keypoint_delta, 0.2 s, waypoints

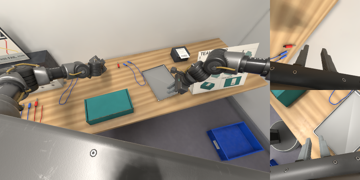R 204 591 371, -41 91 11, 18 -4 98, 21. L -246 613 617, -11 57 81, -57 -71 42, 34. Base. Camera 742, 0 85 53, 100 0 0

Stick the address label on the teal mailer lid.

R501500500 L501500500 B516499428
